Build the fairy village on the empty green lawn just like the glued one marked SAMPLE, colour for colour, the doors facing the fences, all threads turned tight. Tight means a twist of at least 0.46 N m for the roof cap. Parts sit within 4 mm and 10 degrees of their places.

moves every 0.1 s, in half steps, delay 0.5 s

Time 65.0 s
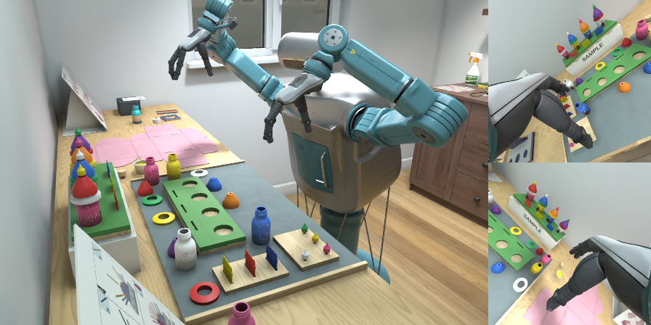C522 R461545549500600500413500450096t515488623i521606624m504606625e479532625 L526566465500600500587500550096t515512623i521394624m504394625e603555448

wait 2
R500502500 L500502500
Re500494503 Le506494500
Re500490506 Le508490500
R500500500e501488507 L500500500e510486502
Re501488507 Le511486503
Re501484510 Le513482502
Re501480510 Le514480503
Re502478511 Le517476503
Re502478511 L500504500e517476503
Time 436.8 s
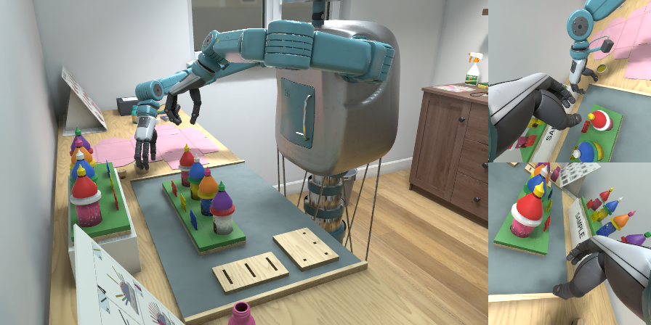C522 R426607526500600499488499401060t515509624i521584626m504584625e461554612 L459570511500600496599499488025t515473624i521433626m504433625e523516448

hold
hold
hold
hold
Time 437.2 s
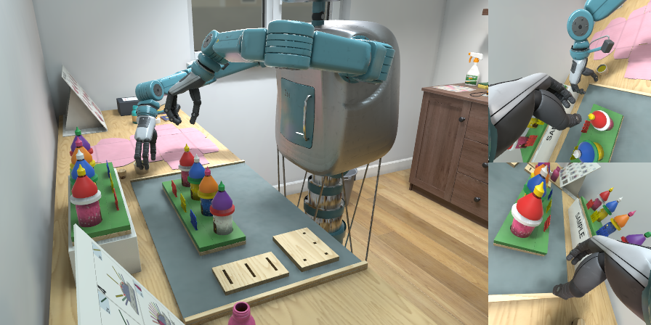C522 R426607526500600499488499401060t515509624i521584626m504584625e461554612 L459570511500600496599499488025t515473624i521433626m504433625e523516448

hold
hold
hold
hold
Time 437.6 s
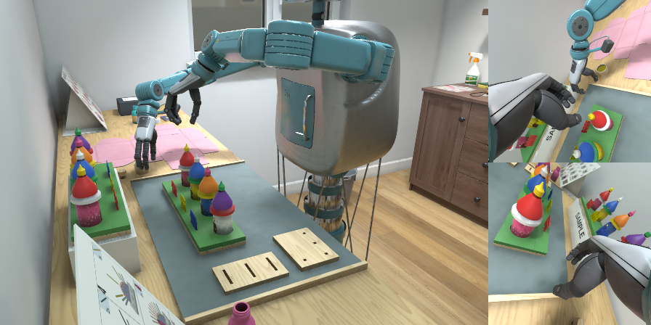C522 R426607526500600499488499401060t515509624i521584626m504584625e461554612 L459570511500600496599499488025t515473624i521433626m504433625e523516448

done
